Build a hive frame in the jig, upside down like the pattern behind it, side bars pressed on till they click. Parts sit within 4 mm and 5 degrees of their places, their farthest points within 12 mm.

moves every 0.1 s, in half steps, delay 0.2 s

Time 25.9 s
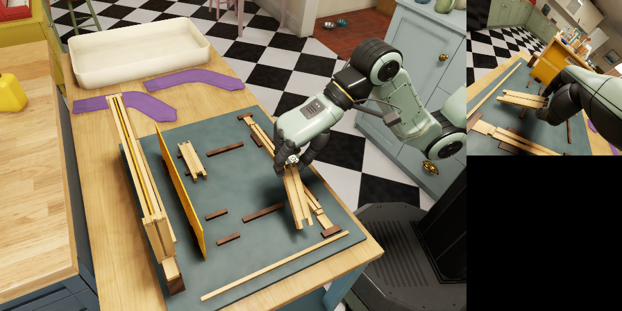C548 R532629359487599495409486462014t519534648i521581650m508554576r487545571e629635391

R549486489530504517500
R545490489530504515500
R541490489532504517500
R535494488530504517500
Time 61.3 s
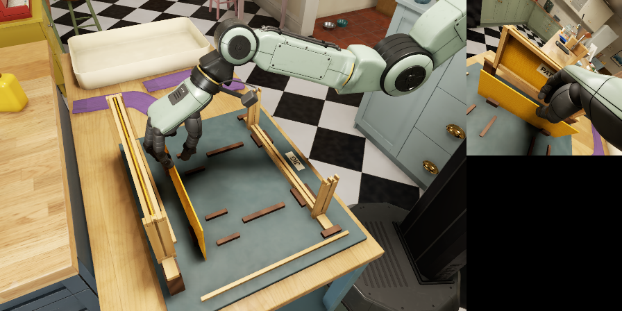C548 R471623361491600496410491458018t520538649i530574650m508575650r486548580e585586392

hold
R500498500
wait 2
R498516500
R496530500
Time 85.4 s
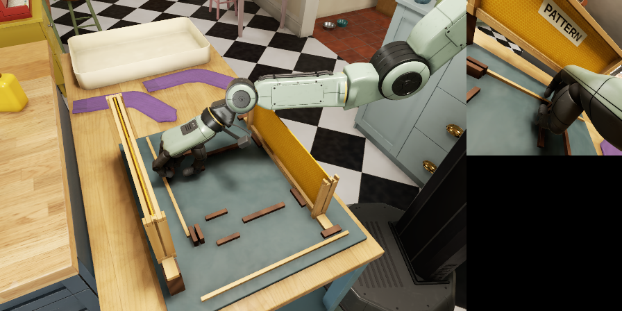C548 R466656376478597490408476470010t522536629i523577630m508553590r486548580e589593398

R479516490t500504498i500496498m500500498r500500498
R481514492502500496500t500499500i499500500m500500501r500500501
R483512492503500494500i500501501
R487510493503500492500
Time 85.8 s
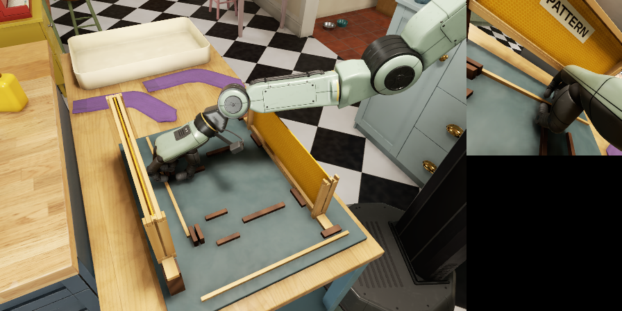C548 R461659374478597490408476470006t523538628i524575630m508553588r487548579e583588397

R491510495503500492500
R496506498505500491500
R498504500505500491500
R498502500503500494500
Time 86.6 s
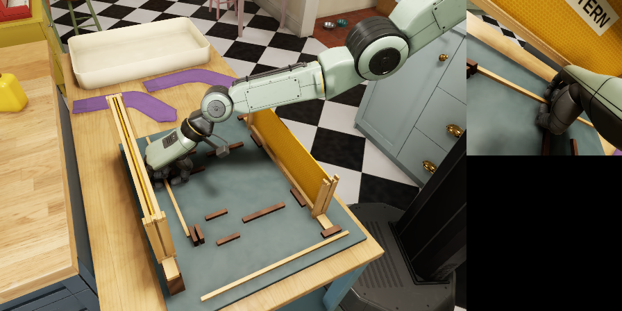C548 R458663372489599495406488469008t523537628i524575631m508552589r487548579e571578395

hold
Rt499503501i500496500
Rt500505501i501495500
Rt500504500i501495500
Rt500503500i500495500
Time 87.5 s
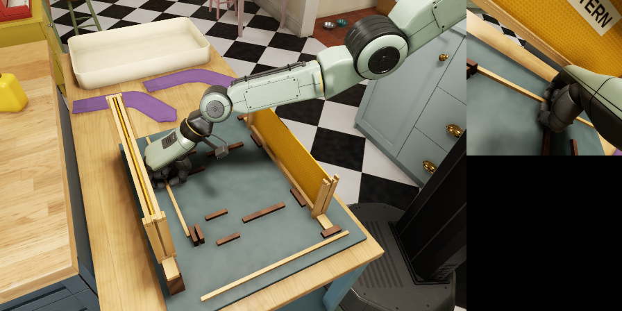C548 R458663372490599495406489468000t522542629i524569631m508552589r487548579e571578395

Rt501509495i501491494m500500497r500500497
Rt502515491i503486490m500500496r500500496
R500498500498500502500t502517490i503484489
R500496500497500506500t503518490i504483489m500500496r500500497
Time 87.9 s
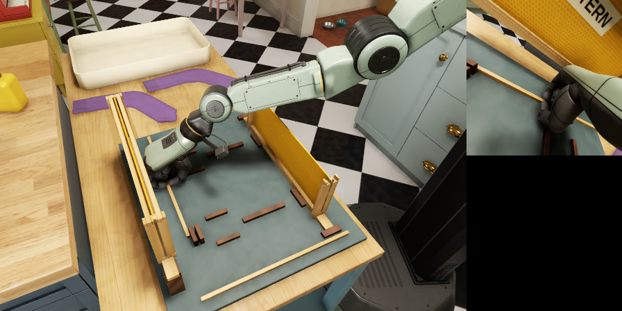C548 R458663372490599495406489468000t522543628i525566631m508553588r487548578e571578395

R500496502495500513500m500500496r500500497
R500492502492500517500m500500496r500500497
R500490502490500519500m500500496r500501497
R500488500490500519500m500500496r500501497
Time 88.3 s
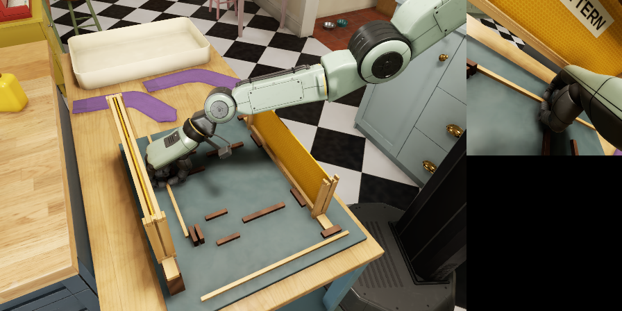C548 R458662372485599493406484469000t522544628i525566631m508553583r487548574e574581395

R502488498490500519500
R502488500490500521500m500501497r500501497
R502480502490500519500
R502466502492500517500
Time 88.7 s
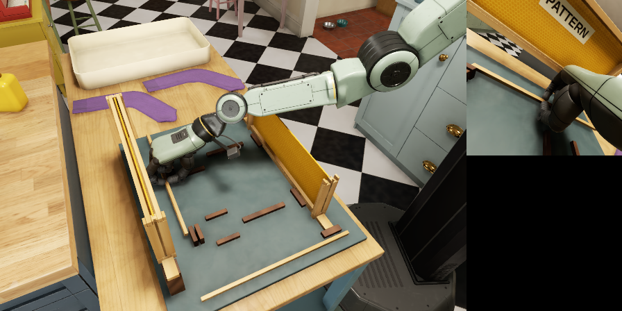C548 R458659372469594485411466471000t522544628i525566631m508553578r487550570e581587397

R509458505495500513500r500502499
R519458508498500502500
R527466511502500496500
R528480513501500494500
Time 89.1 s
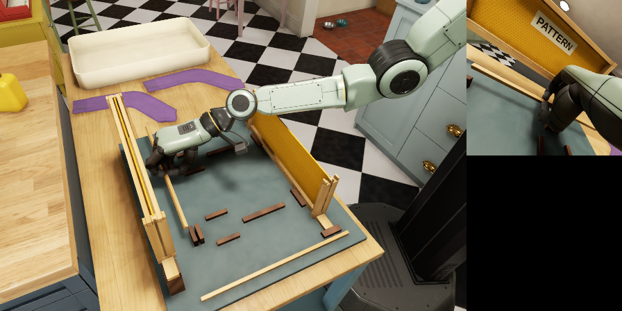C548 R459652373459589481415455472000t522544628i525566631m508554576r487551568e588592398

R521492510502500496500
hold
hold
R498500500
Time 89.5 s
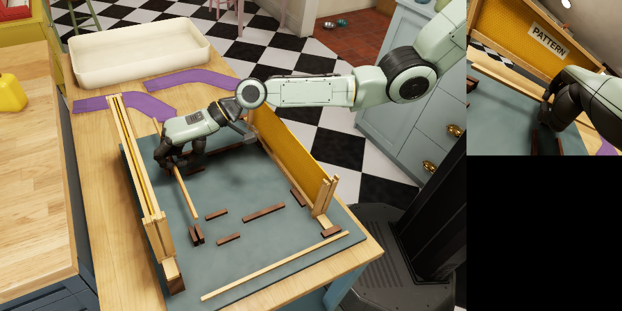C548 R464648375462591483413458472000t522544628i525566631m508554576r487552568e595596399

hold
Rm500500499r499497501
hold
Rr500497501
Rr501497501
Rr501497502
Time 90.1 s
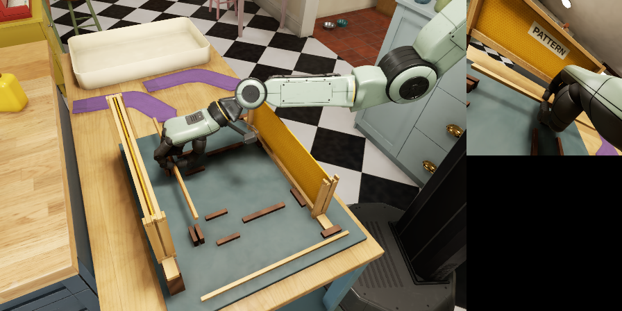C548 R464648375462591483413458472000t522544628i525566631m508554576r486549569e595596399

Rr500497502
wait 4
R514494502500500498500
R528488503502500496500
R543484505503500494500
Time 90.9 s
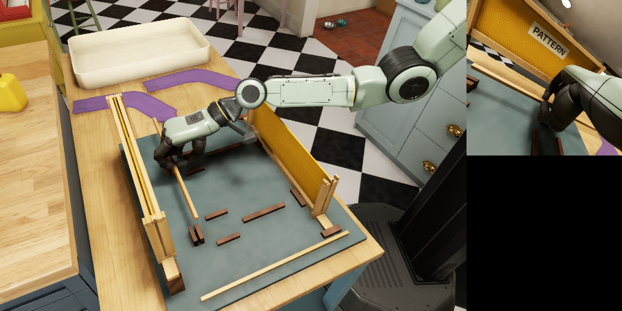C548 R464648375462591483413458472000t522544628i525566631m508554575r486545571e595596399

R551478506503500494500
R561474509505500489500
R570472510506498485500
R578468514508498483500
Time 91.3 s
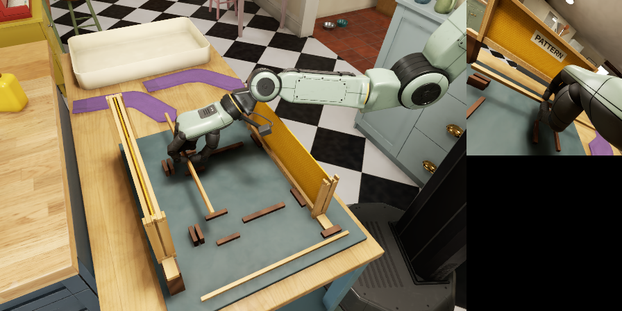C548 R473644376465593484412462471000t522544628i525566631m508554575r486545571e603600399

R586464515510500479500
R590462514511500475500
R588462514513500470500
R584464515513500468500
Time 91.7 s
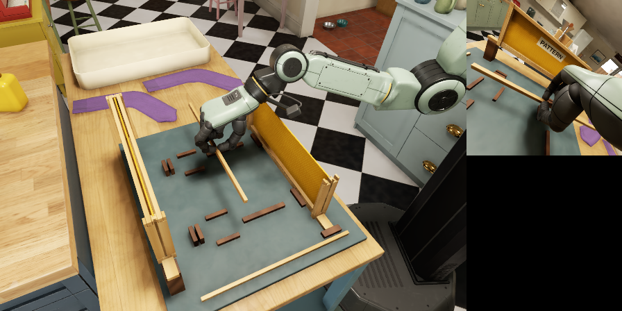C548 R490637379477597490408475469000t522544628i525566631m508554575r486545571e614604399

R580468513513498470500
R576472512513498472500
R570474512511498473500
R561478509509500475500
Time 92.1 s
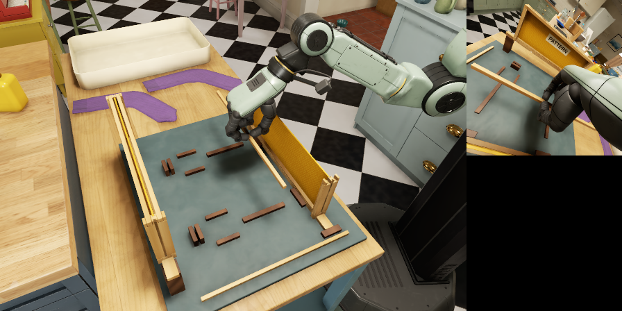C548 R512629383499600500405499468000t522544628i525566631m508554575r486545571e619605399

R553482508510500477500
R547488507508498481500
R541494506506498485500
R535502504505500487500
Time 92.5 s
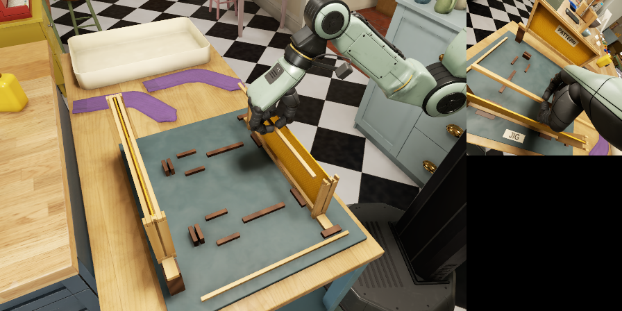C548 R526624385516599507406517469000t522544628i525566631m508554575r486545571e618605398

R527506503503500492500
R514510502
R504512500502500496500
R502508500
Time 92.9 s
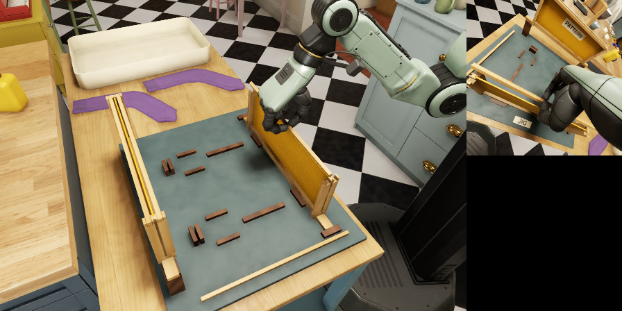C548 R533625387522597510408524469000t522544628i525566631m508554575r486545571e620605398

R500502500
hold
hold
R500504500502500500500
R500510500
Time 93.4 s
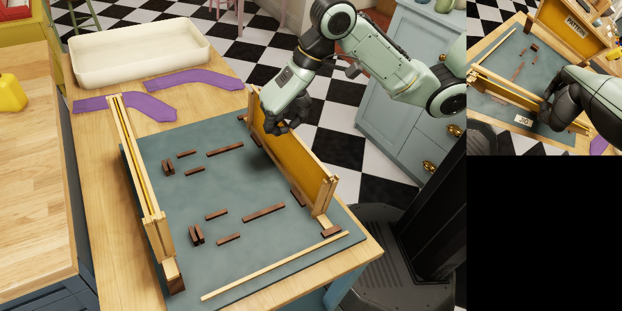C548 R534626387524597510408526470000t522544628i525566631m508554575r486545571e620605398

R500510500502500498500
R500508500502500496500
R498506498
R498504498
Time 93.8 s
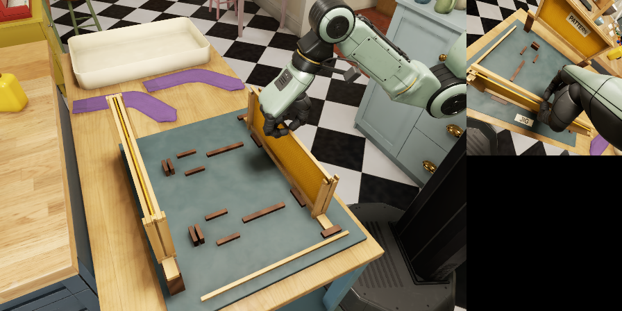C548 R534628387525596512409528470000t522544628i525566631m508554575r486545571e621605398

R498502500500500502500
R498500500499500506500
R500500500494500515500
R502500502490500519500
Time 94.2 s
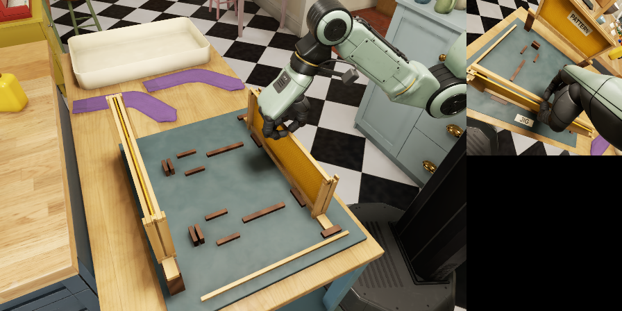C548 R533629386525596512409527470000t522544628i525566631m508554575r486545571e620605398

R504500502490500521500
R504500502490500521500
R504502502490500519500
R504502502492500517500
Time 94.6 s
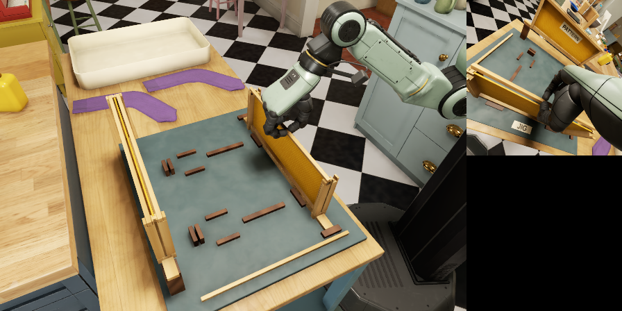C548 R533629386511599505406512468000t522544628i525566631m508554575r486545571e629607399

hold
hold
hold
Rt503514493i503487492
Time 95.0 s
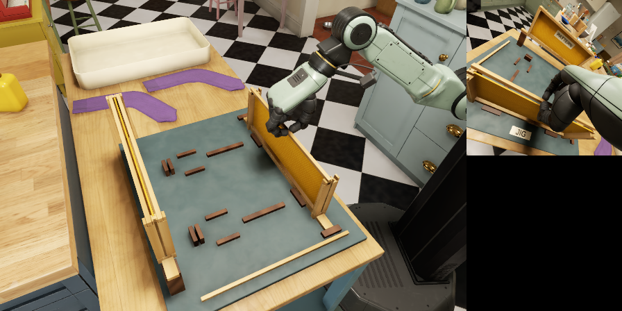C548 R533629386501600501405501468000t522544628i525566631m508554575r486545571e637608399

Rt501505498i501495498
Rt500499500i500501500
hold
Rt500499500i500501500
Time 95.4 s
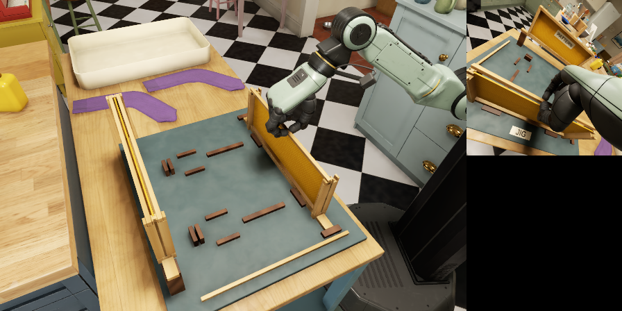C548 R533629386501600501405502468000t522544628i525566631m508554575r486545571e637608399

Rt500499500i500501500
Rt500496500i499506500m500499506r500501504
Rt500495500i499507499m500498509r500502505
Rt500497500m500498509r500502506
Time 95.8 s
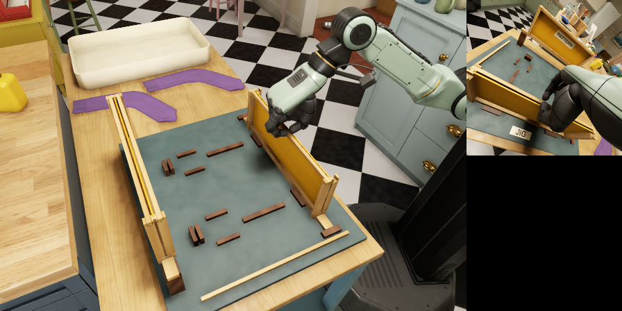C548 R533629386501600501405502468000t522542629i525567631m508554576r486545571e637608399

Ri500502500m500500507r500502505
R500498500m500501505
R500490500m500500503
R500482500m500501502
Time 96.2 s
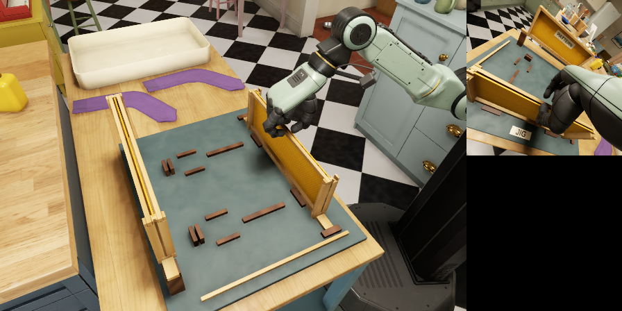C548 R533629386501600501405502468005t522539629i524574631m508552587r486548578e637608399

R500476500
R500476500
R500484500
hold
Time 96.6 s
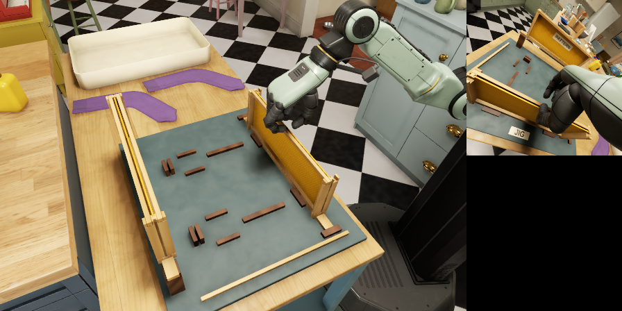C548 R533625386501600501405501468006t522538629i524574631m508553589r486548579e636608399

hold
hold
R499500492500506500500t501499500i500502500
R496500482500514502500
R495500472500522502500t500499500
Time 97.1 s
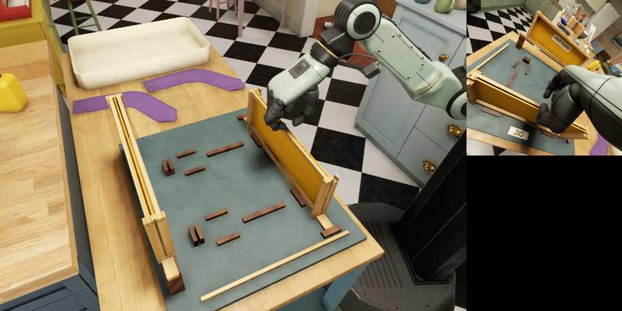C548 R533623386501600501405502468006t522538629i524574631m508553590r486548579e634608399

R494500462500528502500
R493502456500534502500
R493504454500536502500
R493502451500536502500
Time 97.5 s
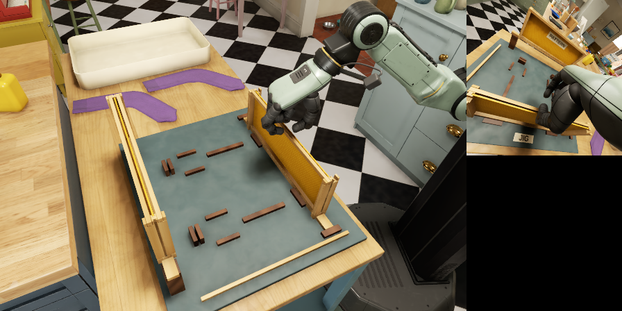C548 R532623381500600501401501484007t522538629i524576631m508553590r486548579e635608398

R494504448500536502500
R494508446500536502500
R494510446500536502500
R496512444500536500500
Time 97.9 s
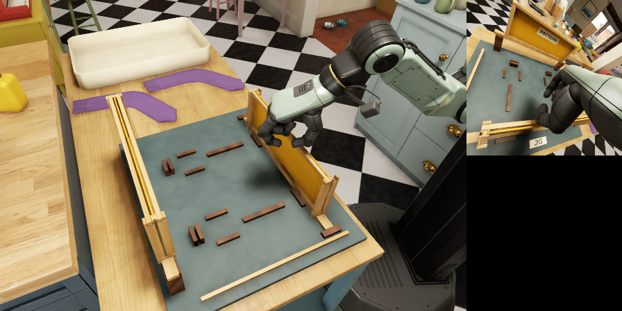C548 R530624370499600501401499512008t522538628i524576631m508553590r486548579e633607396

R495516440500536500500
R495520440500536502500
R497524440502536502500
R497528438500536502500
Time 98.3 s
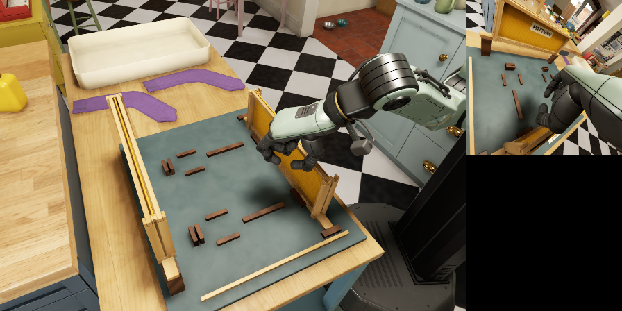C548 R529627357499600502408498539008t522538628i524576631m508553590r486548579e626606389

R497532436500536502500
R497536438500536500500
R497538438500536500500
R499542440500536500500
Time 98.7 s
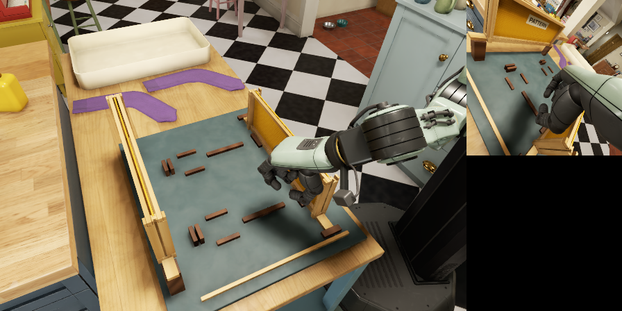C548 R529633344498600503423496563008t522538629i524576631m508553590r486548579e619603379

R500544442500534502500
R498542448498532502500
R499540454498530500500
R500536464500526500500
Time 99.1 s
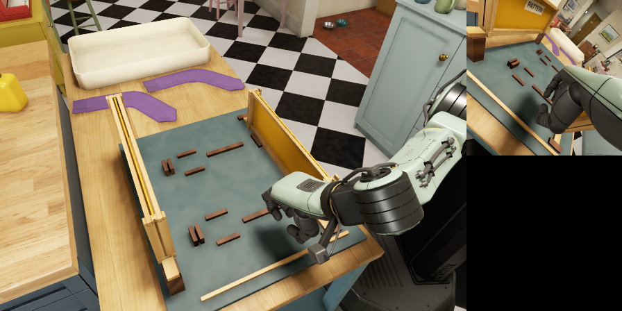C548 R528643330498600505443495582008t522538629i524576631m508553590r486548579e610597366

R499530474500522500500
R500522486498516500500
R501516494498510500500
R502508498500506500500
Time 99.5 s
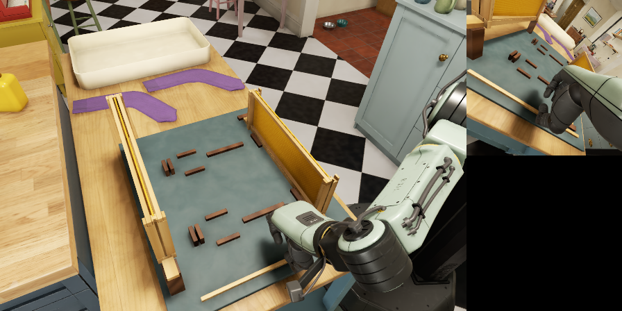C548 R528651322498600506461494592008t522538629i524576631m508553590r486548579e603589355

hold
hold
hold
R498516502
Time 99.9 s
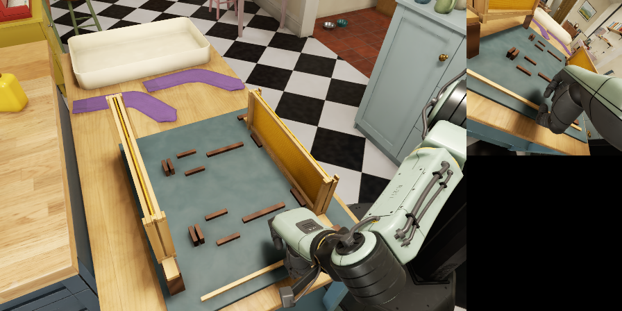C548 R528653321498600505466494594008t522538629i524576631m508553590r486548579e601587353

R498530502
R498536500
R500536500
R500528500
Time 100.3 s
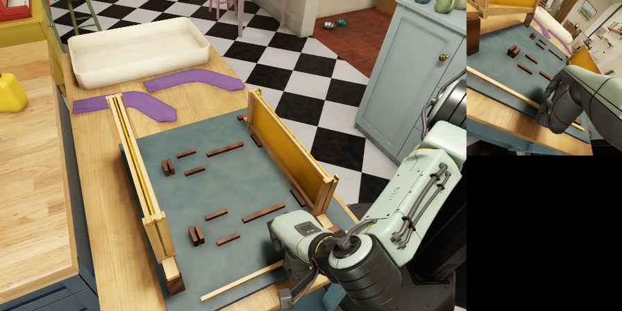C548 R528655321498600505466494594008t522538628i524576631m508553590r486548579e601586353

R500518500
R500508500
hold
R500500500
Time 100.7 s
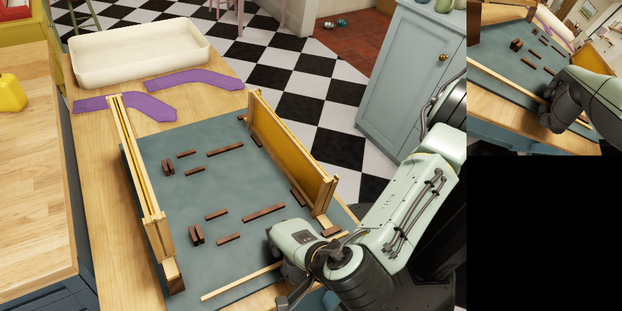C548 R528663321498600505466494594008t522538628i524576631m508553590r486548579e600585352

hold
Rt500502500i500498500
Rt500505500i500495500
Ri500495500
Ri500495500
Rt500502500i501495500
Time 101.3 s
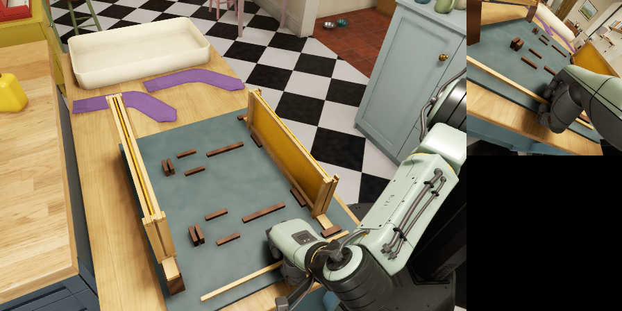C548 R528663321498600505466494594005t522540629i524574631m508553590r486548579e600585352

Rt500502500i501495500
Rt500503500i501495500
Rt500502499i500497498
Rt501508495i501491494m500500497r500501498
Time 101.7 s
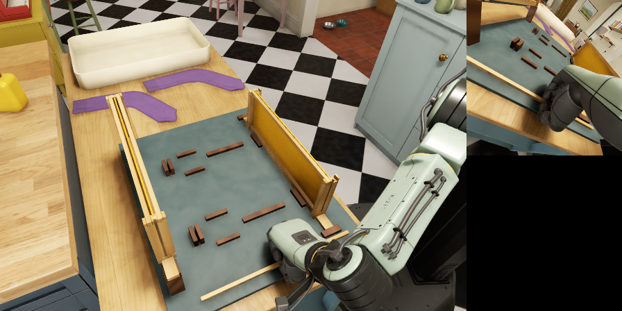C548 R528663321498600505466494594000t522543629i525568631m508553590r486548579e600585352

Rt502515491i503486490m500499496r500500496
R500498500t502516491i503485490
R500488500t503517491i504483490m500500496r500500497
R500476500m500500496r500500497
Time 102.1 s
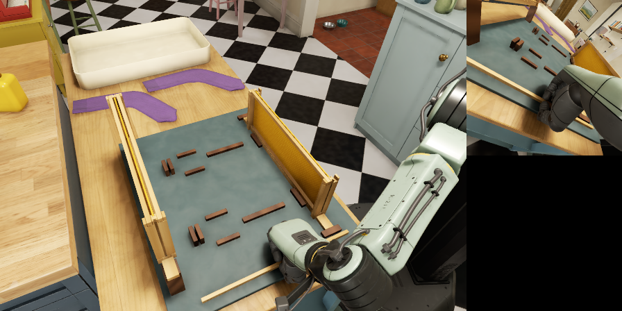C548 R528663321498600505466494594000t522544628i525566631m508553588r486549578e600585352

R500464500m500500496r500500497
R500458500t503518490i504483489m500500496r500501497
R500464500m500500496r500501497
R500474502500500500500
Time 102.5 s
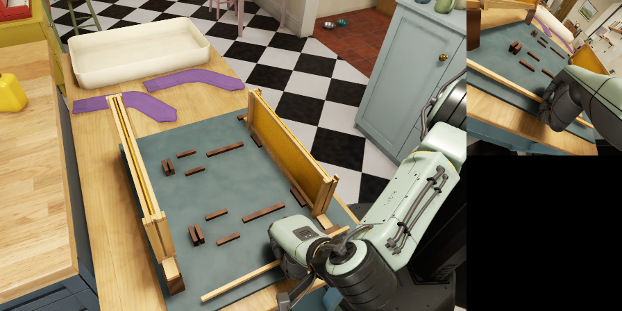C548 R528659321498600505466494594000t522544628i525566631m508552583r486548574e601586353

R500486502m500501497r500501497
hold
hold
Rm500501499r500497501
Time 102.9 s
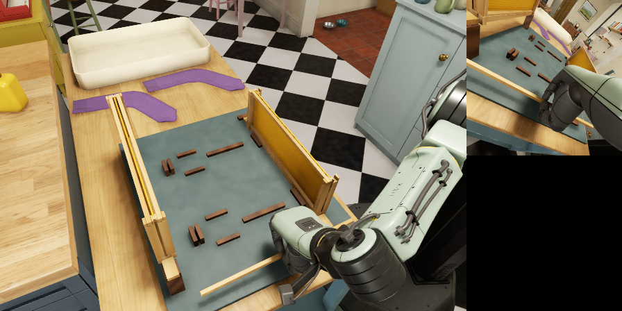C548 R528652321498600505466495594000t522544628i525566631m508553578r486550570e601587354

hold
Rr500497502
Rr500498501
Rr500498501
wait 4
B496500500
B485500500
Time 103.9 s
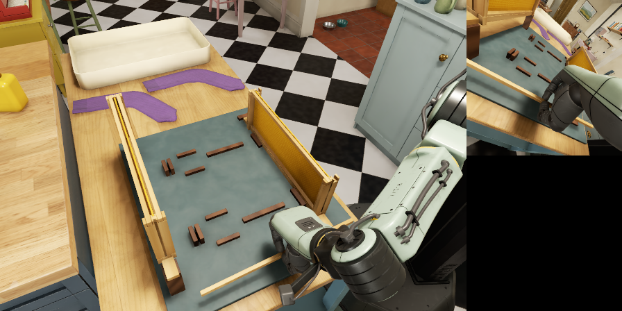C548 R528652321498600505466495594000t522544628i525566631m508554576r486545571e601587354

B471500500
B462500500
B461500500
B468500500
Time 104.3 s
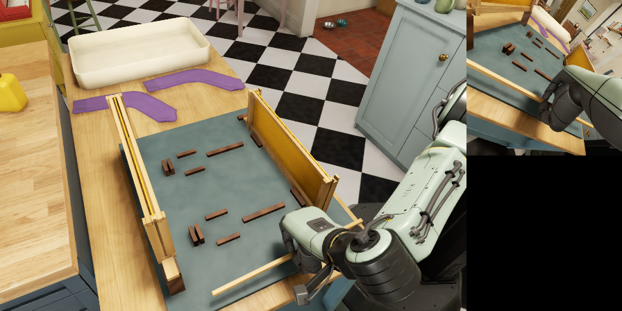C548 R536653322499600505466495594000t522544628i525566631m508554576r486545571e608587354

B481500500
hold
hold
hold
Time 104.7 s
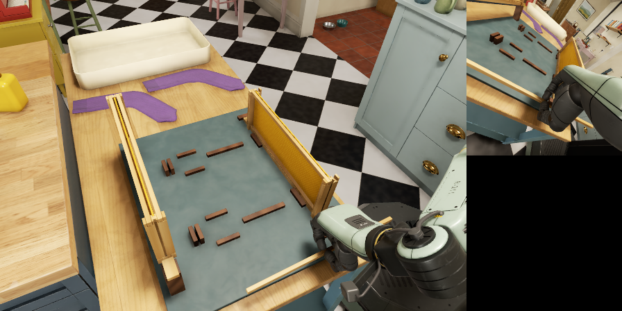C548 R549652322498600505466494594000t522544628i525566631m508554576r486545571e622587355

hold
hold
R502498500
hold
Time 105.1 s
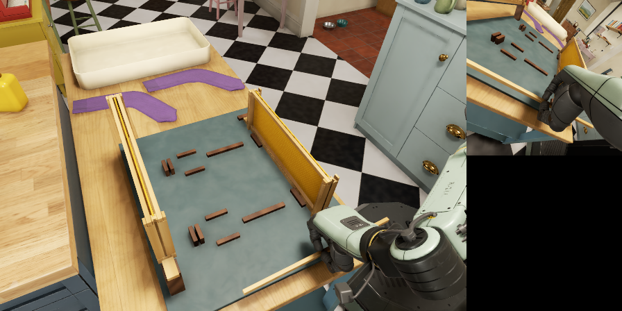C548 R548652322498600505466495594000t522544628i525566631m508554576r486545571e621587355

hold
R502488502500496502500
R507472505500490504500
R509462509500484504500
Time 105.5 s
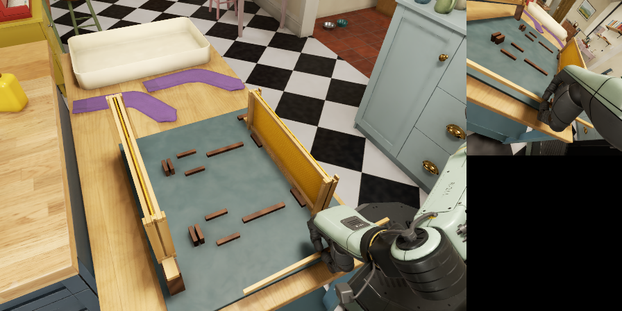C548 R548652322498600505466494594000t522544628i525566631m508554576r486545571e621587355

R509456511502482504500
R508450515503478506500
R506444519503474508500
R505440528503472508500
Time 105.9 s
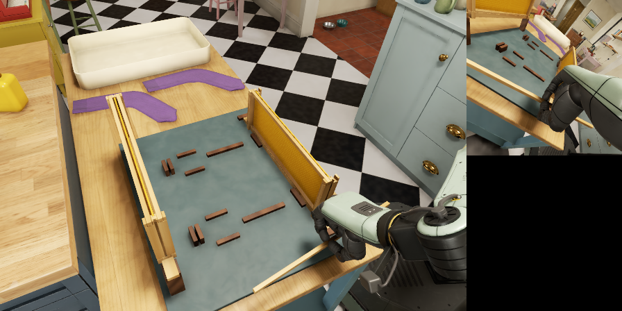C548 R549643324494600505454492589000t522544628i525566631m508554576r486545571e627592359

R504438536503470510500
R501444544505466510500
R498452551505466510500
R492460557503466510500
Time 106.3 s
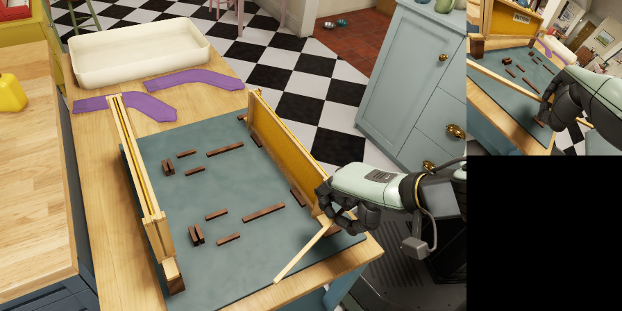C548 R550630331486599505436487576000t522544628i525566631m508554576r486545571e635598368

R489468564503466510500
R485474568503466510500
R484480572503466510500
R484488574503468512500
